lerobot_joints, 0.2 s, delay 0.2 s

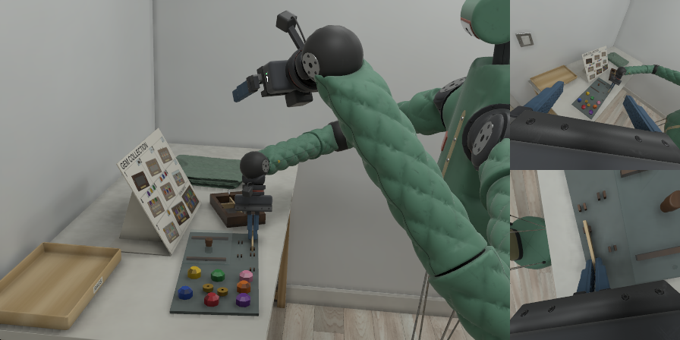R joints 56 48 -72 114 -103 77 -35, 658 -125 26, -4 31 -95, 99 11 0, 4. L joints 20 69 26 120 -62 78 -16, 572 468 568, 50 -76 -41, -83 -56 2, 110. Torso joints 683. Base. Camera 477 1511 758, 10 -95 -30, -99 -12 3
{"right_j1.pos": 56.3, "right_j2.pos": 47.8, "right_j3.pos": -72.0, "right_j4.pos": 114.5, "right_j5.pos": -103.2, "right_j6.pos": 76.9, "right_j7.pos": -34.9, "right_grip.pos": 4, "left_j1.pos": 19.9, "left_j2.pos": 68.9, "left_j3.pos": 25.6, "left_j4.pos": 119.7, "left_j5.pos": -61.8, "left_j6.pos": 77.6, "left_j7.pos": -15.7, "left_grip.pos": 100, "t1.pos": 683.5, "forward.pos": 0.0, "left.pos": 0.0, "turn_left.pos": 0.0}

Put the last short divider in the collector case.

{"right_j1.pos": 56.9, "right_j2.pos": 48.0, "right_j3.pos": -71.6, "right_j4.pos": 115.1, "right_j5.pos": -102.5, "right_j6.pos": 77.6, "right_j7.pos": -34.4, "right_grip.pos": 0, "left_j1.pos": 19.8, "left_j2.pos": 68.9, "left_j3.pos": 25.7, "left_j4.pos": 119.7, "left_j5.pos": -61.8, "left_j6.pos": 77.7, "left_j7.pos": -15.7, "left_grip.pos": 100, "t1.pos": 683.6, "forward.pos": 0.0, "left.pos": 0.0, "turn_left.pos": 0.0}
